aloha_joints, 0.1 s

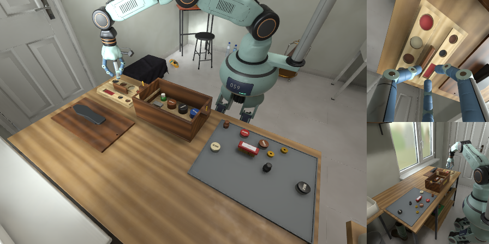R joints 52 59 48 9 64 -56, 421 -547 115, 7 -4 -100, 100 1 7, 31, tips 0 -23 145, 21 12 145, -20 11 145. Torso joints 268. Base. Camera 888 145 561, -59 -36 -72, -53 85 1
[0.904, 1.034, 0.829, 0.162, 1.120, -0.969, 0.22, 0.000, -0.023, 0.145, 0.021, 0.012, 0.145, -0.020, 0.011, 0.145, 0.268, 0.000, 0.000, 0.000]

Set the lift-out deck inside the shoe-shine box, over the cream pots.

[0.907, 1.084, 0.802, 0.159, 1.092, -0.974, 0.25, 0.000, -0.026, 0.147, 0.023, 0.013, 0.146, -0.022, 0.013, 0.146, 0.268, 0.000, 0.000, 0.000]
